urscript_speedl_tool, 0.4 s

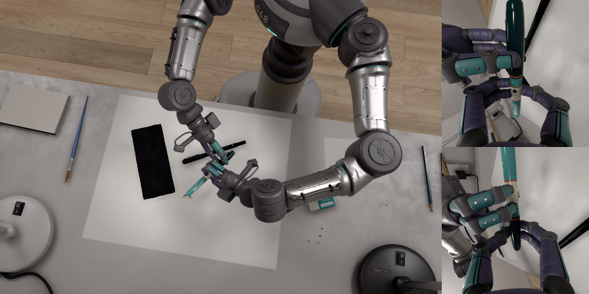R 7 797 237, 54 61 -59, -41 80 44, 7, tips 0 -9 96, 8 9 96, -8 9 96. L -25 803 210, -68 58 46, 35 80 -49, 6, tips 0 10 84, 8 -8 85, -8 -7 85. Camera 1624, 0 95 32, 100 0 0

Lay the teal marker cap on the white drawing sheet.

speedl(in_tool([-0.029, 0.000, 0.000, 0.00, 0.00, 0.00]), a=5) # right
rq_move(255) # right
set_thumb([0.000, 0.000, -0.003]) # right
set_index([0.000, 0.000, -0.003]) # right
set_middle([0.000, 0.000, 0.000]) # right
speedl(in_tool([-0.028, 0.002, 0.004, 0.00, 0.00, 0.00]), a=5) # left
rq_move(255) # left
set_thumb([0.000, 0.000, 0.000]) # left
set_index([0.000, 0.000, 0.000]) # left
set_middle([0.000, 0.000, 0.000]) # left
